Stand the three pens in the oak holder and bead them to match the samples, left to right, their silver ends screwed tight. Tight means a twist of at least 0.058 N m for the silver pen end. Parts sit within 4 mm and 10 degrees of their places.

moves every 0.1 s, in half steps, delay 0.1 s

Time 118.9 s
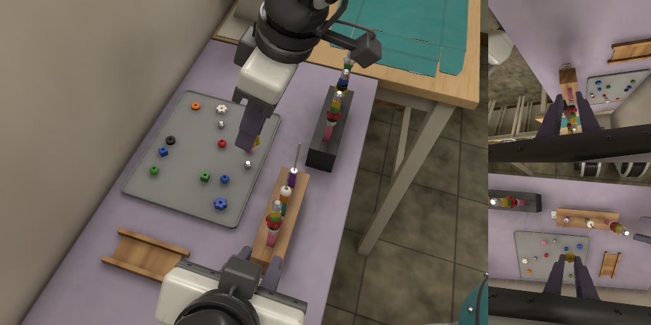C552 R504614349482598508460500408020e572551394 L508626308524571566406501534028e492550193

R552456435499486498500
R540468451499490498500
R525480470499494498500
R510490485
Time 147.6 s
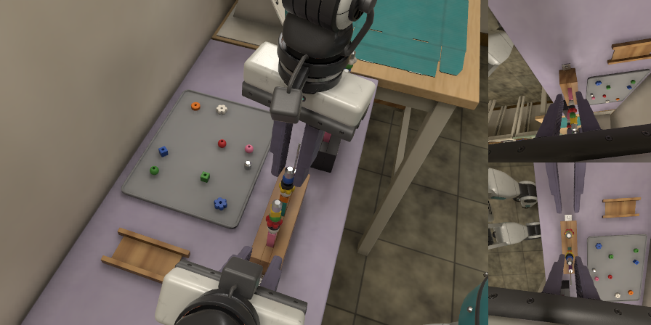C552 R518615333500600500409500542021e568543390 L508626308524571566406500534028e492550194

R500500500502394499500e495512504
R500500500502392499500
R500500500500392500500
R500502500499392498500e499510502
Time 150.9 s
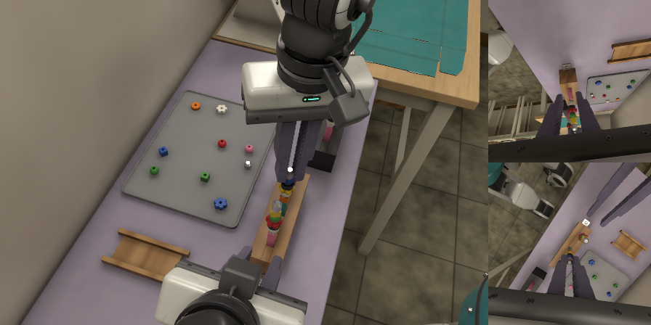C552 R517614333500600500400500498012e567545390 L508626308524571566406500534028e492550193

R502500499500608500500
R500500500500606500500e505482496
R500500500500606500500
R500500500500608500500
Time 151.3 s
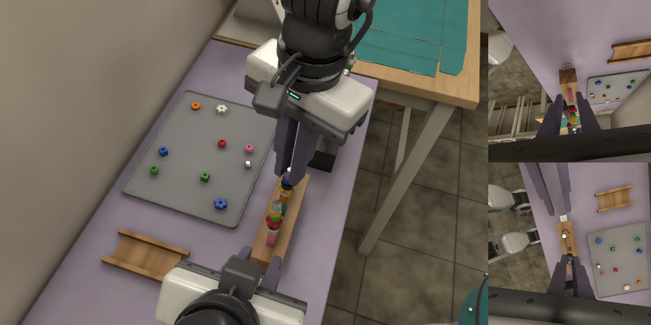C552 R518614333500600500431500572012e568541389 L508626308524571566406501534028e492550194

R500500500500608500500e505484494
R500500500500608500500
R500500500500608500500
R500500500500606500500e507480494
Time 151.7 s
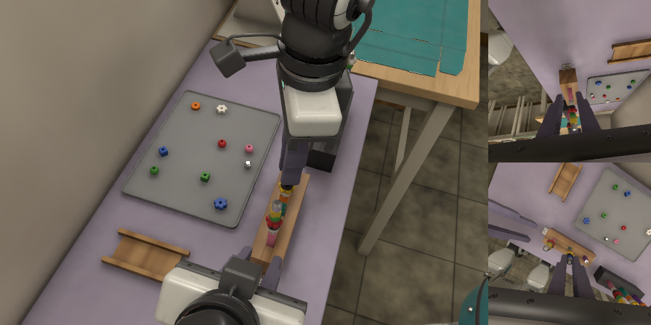C552 R518615333500600500506500600012e569538388 L508626308524571566406500534028e492550194

R500500500500606500500
R502500499500608500500
R500500500500608500500e505478490
R500500500500608500500
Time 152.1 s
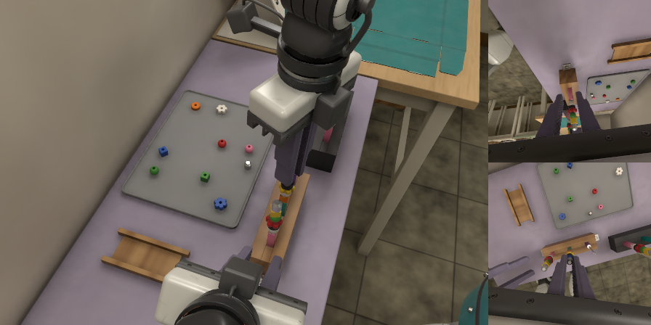C552 R518615333500600500570500571012e570534386 L509626308524571566406500534028e492550194

R500500500500608500500
R500500500500606500500e504476486
R500500500500600500514
R500500500500562500509
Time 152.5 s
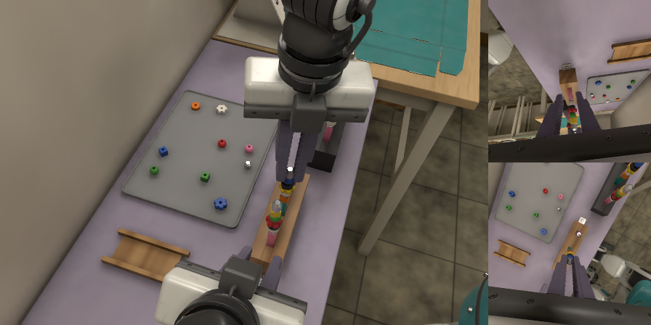C552 R518615333500600500599500487012e571529384 L508626308524571566406500534028e492550193

R500500500500520500500
hold
R500500500500500500500
hold
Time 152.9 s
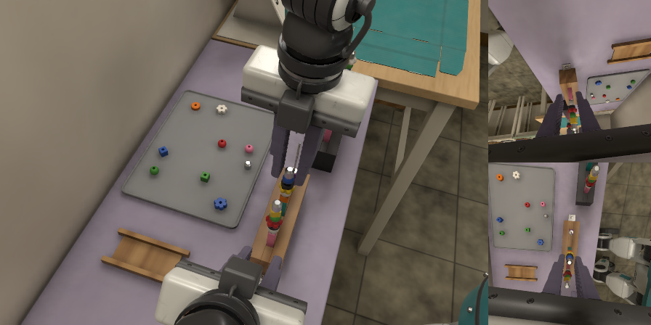C552 R518615333500600500592500460021e571527383 L508626308524571566406500534028e492550193

R500500500500492500500
R500500500500454500500
R500500500500416500500
R500500500500398500500
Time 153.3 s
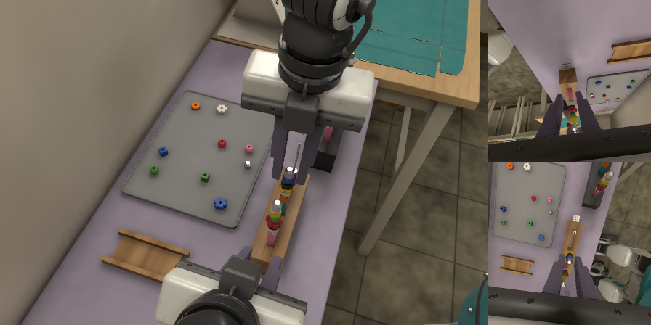C552 R518615333500600500599500483021e571529383 L508626308524571566406500534028e492550193

R500500500500396500500e494518508
R500500500500396500500
R500500500500394500500
R500500500500394500500
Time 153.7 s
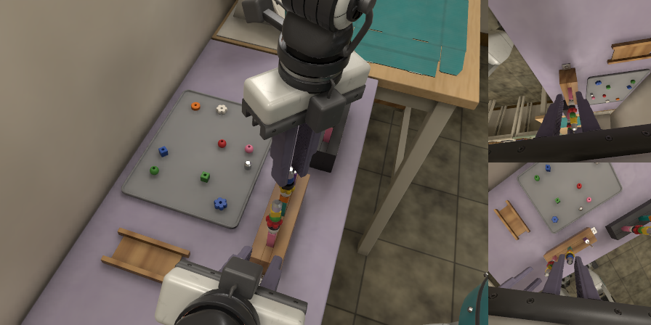C552 R518614333500600500581500559021e570533386 L508626308524571566406500534028e492550194

R500500500500396500500e495514506
R500500500500396500500
R500500500500394500500
R500500500500394500500e497514505
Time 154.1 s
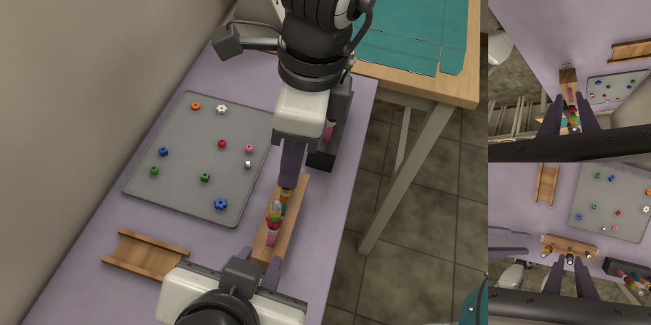C552 R518614333500600500524500597021e569537388 L508626308524571566406500534028e492550194

R500500500500396500500
R500500500500396500500
R500500500500394500500
R501500502500394500500e497512503
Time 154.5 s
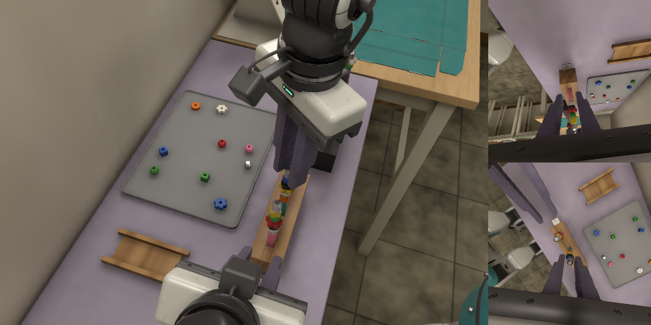C552 R518614333500600500438500578021e568541389 L508626308524571566406500534028e492550194

R500502500500396500500
R499500498500396500500
R500500500500394500500e499510502
R500500500500394500500
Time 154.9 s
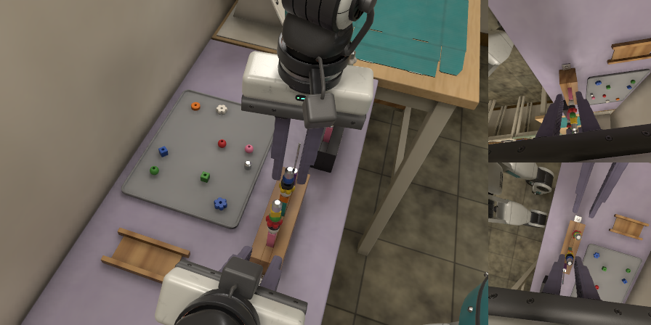C552 R518614333500600500402500520021e567544390 L508626308524571566406500534028e492550194

R500500500500396500500
R500500500500396500500
R500500500502394499500e496508501
R500500500502394499500
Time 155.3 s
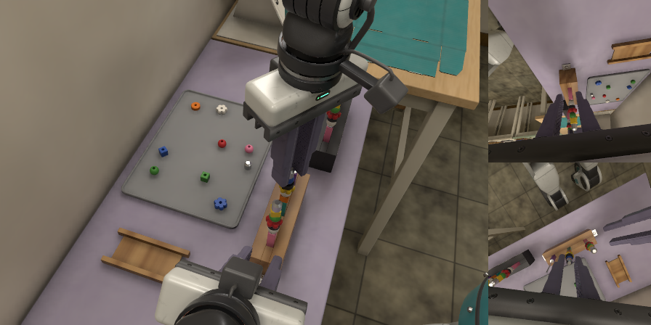C552 R518614333500600500424500435021e567548391 L508626308524571566406500534028e492550194

R500500500500396500500
R501502502500396500500e499510502
R500500500500402500500
R500500500500440500500
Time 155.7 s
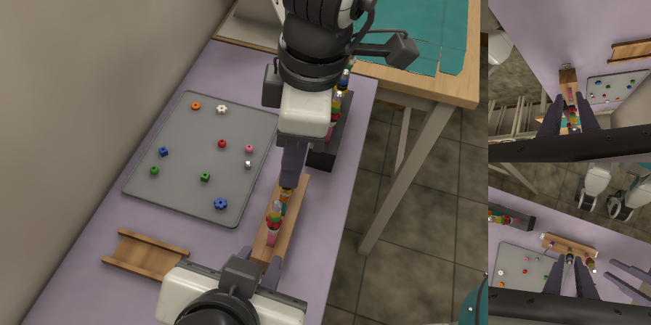C552 R518615333500600500494500400021e566550391 L508626308524571566406500534028e492550193

R500500500500480500500
hold
R500500500502500499486
hold
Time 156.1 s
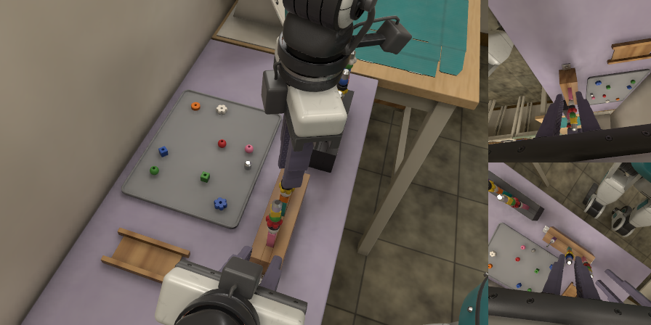C552 R518614333500600500512500401021e566551391 L508626308524571566406500534028e492550194

hold
hold
hold
hold
R500500500498544501500
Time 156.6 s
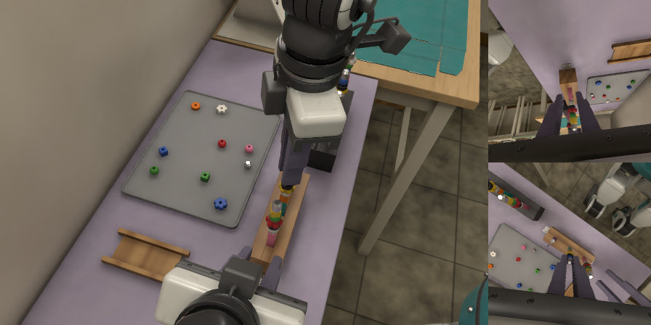C552 R518615333500600500512500401012e565550391 L508626308524571566406500534028e492550194

R500500500498590501500e506488498
R500500500500604500500
R499500498500604500500
R500500500500606500500
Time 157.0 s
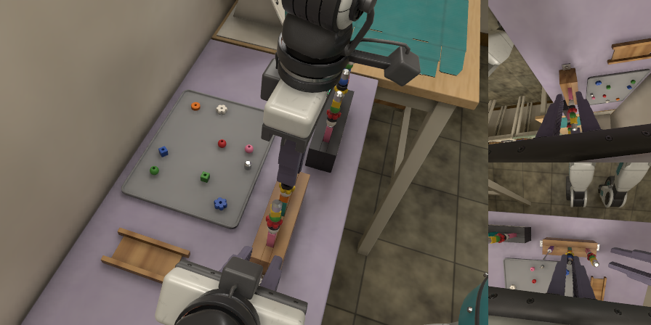C552 R518615333500600500450500413012e566549391 L508626308524571566406500534028e492550194

R500500500500606500500e506484498
R500500500500604500500
R500500500500604500500
R500500500500606500500e506486500
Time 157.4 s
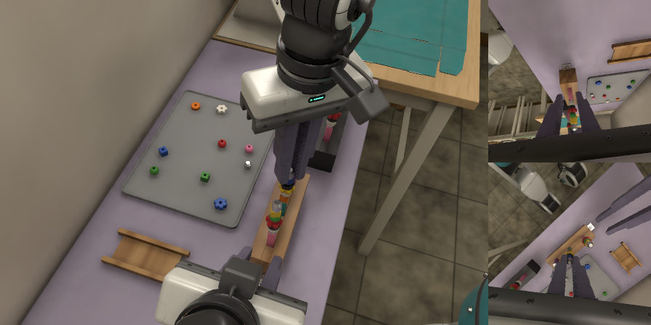C552 R518615333500600500403500476012e566546390 L508626308524571566406500534028e492550193

R500500500501606502500
R500500500501604502500
R500500500500604500500e505484496
R500500500500606500500
